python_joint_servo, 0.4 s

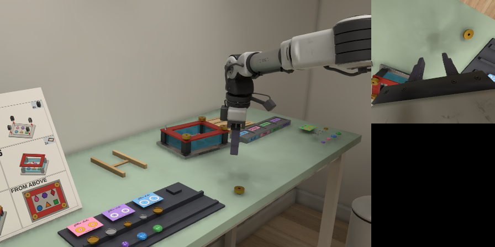R joints -95 99 105 120 90 72 -57, 573 250 84, 1 0 -100, -54 84 0, 44. Torso joints 687. Base. Camera -21 1127 499, 63 -71 -32, -74 -67 3
arm.servo_j([-1.658, 1.723, 1.828, 2.102, 1.573, 1.264, -0.998])
arm.gripper.move(0.044)
torso.move(0.687)
base.move(0.000, 0.000, 0.000)

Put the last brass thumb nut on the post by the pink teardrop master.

arm.servo_j([-1.876, 1.724, 1.858, 2.098, 1.584, 1.245, -1.141])
torso.move(0.685)
